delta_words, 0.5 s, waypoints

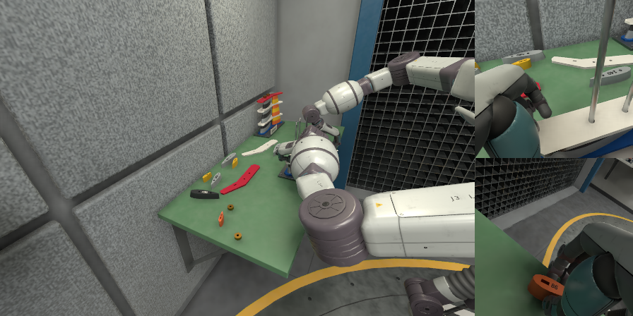R 492 599 1136, 4 99 12, 97 -1 -25, 12, tips 22 45 151, 33 78 154, 9 76 153. L 220 540 898, 23 89 38, 86 0 -51, 35, tips 24 -20 140, 24 -96 141, 8 -55 92. Base. Camera 1422, -4 49 87, 100 8 0

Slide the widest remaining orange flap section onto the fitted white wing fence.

R up 12 tipaway 0 close 12t503530487i498482494m499486493 L right 0 open 1t500500500i500500500m500500500 B500500500
